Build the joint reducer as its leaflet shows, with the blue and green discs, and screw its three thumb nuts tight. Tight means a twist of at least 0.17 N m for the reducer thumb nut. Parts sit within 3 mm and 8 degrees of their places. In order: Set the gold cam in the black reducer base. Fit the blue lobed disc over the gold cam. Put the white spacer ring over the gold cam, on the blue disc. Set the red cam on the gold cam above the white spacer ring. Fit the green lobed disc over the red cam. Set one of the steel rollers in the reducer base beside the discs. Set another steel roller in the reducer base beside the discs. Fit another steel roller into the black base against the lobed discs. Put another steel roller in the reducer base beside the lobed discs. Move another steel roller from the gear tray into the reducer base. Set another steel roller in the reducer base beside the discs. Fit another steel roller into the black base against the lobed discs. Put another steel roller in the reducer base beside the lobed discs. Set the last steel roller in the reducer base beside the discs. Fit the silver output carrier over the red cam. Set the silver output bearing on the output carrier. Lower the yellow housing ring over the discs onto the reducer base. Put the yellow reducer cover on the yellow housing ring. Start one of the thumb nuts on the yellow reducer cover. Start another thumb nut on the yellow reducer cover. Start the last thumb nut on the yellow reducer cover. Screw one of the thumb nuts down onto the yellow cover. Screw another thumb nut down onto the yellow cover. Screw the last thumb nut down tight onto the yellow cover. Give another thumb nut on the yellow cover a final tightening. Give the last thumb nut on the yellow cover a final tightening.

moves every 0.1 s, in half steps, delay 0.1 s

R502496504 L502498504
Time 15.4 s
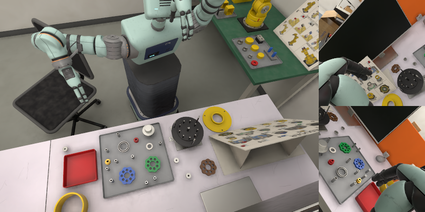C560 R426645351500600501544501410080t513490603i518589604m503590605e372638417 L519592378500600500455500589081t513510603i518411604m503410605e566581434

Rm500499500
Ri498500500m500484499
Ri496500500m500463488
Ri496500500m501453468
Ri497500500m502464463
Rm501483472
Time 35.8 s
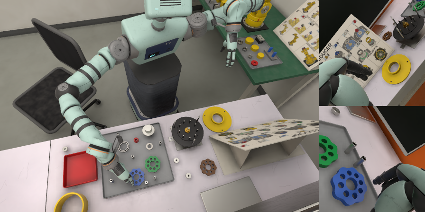C560 R469698280500600500563500422059t513490603i513586605m505536562e407652355 L581649404500600500488500599081t513510603i518411604m503410605e626626481

R509496505500538500500
R509498505500538500500
R508498503498536501500
R508498503500536500500
R508498503500536500500
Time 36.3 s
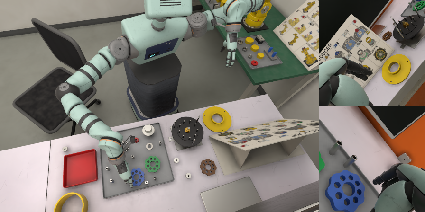C560 R471699280500600500532500405059t513490603i513586605m505536562e409650354 L581649404500600500488500599081t513510603i518411604m503410605e626626481

R509498505500536500500e521498487
R508498503500538500500
R510498502500538500500
R510498504500536500500
R508498503498536501500
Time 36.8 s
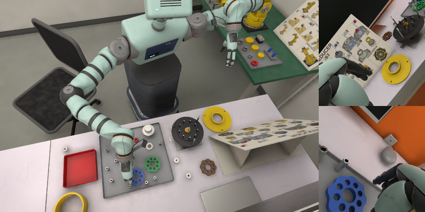C560 R474699281500600500497500400059t513490603i513586605m505536562e414650351 L581649404500600500488500599081t513510603i518411604m503410605e626627481

R508498503498536501500
R508498503500536500500
R508500503500538500500
R508506503500538500500
R508514503500534500500
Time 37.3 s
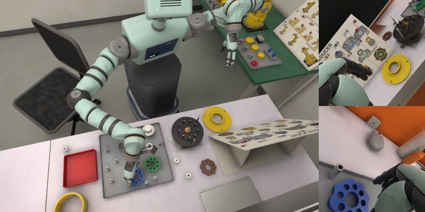C560 R476700281500600500462500407059t513490603i513586605m505536562e422651347 L581649404500600500488500599081t513510603i518411604m503410605e626627481

R506524504500524500500
R502530504500512500500
R499520503500504500500
hold
hold
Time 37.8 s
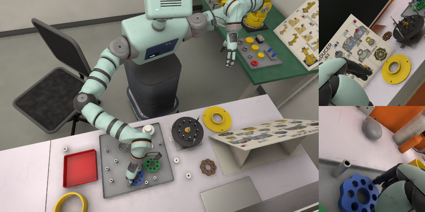C560 R477706281500600500448500414059t513490603i513586605m505536562e427654345 L581649404500600500488500599081t513510603i518411604m503410605e626627481

hold
Rt500504501i500495500
hold
Rt500506501i500496500
Rt500506500i500500499
Rt500505500i500502499
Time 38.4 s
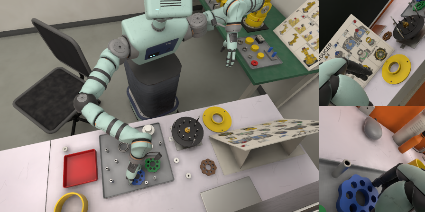C560 R477706281500600500448500414049t513495605i513578607m505536562e427654345 L581649404500600500488500599081t513510603i518411604m503410605e626627481

Rt500501500i500505499
Rt500507501i500498500m500500499
Rt500515502i500488501m501500497
Rt501522501i501481501
R501490502m500500497
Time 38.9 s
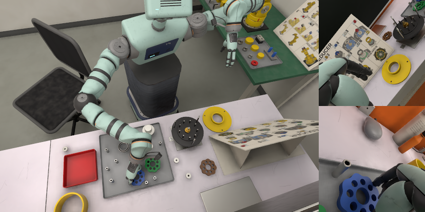C560 R477706281500600500448500414044t513501605i513578607m505536561e427654345 L581649404500600500488500599081t513510603i518411604m503410605e626627481

R502468504i501482501m500500497
R505448507500494500500i501482500
R513440514500482500500m500500497
R522440521500470500500
R528454525500466500500
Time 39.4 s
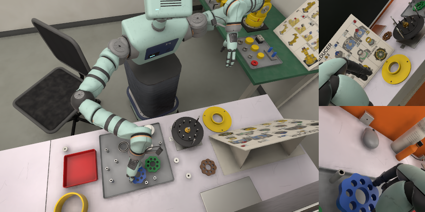C560 R479696283500600500457500410042t513502605i513577607m505537556e426651345 L581649404500600500488500599081t513510603i518411604m503410605e626626481

R530468524500464500500m500500498
R529478522500464500500
R527482523500464500500
R528482525500464500500m500501498
R528484525500464500500
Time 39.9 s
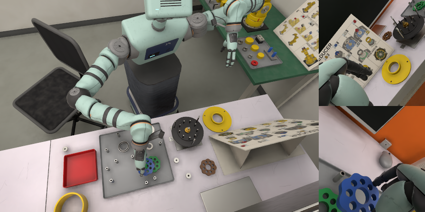C560 R488689289499600499490499401042t513502605i513577607m505537554e422648346 L581649404500600500488500599081t513510603i518411604m503410605e626627481

R528484525500464500500
R528484525500464500500
R530482524502464499500e500496500
R530482524502464499500
R528484525500464500500
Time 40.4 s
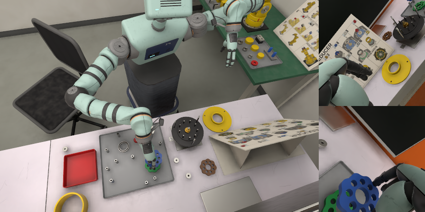C560 R496685296499600500525500403043t513502605i513577607m505538553e421648347 L581649404500600500488500599081t513510603i518411604m503410605e626627481

R528484525500464500500
R528484525502464499500
R530484524501464497500
R530484524499464498500
R528482525500464500500
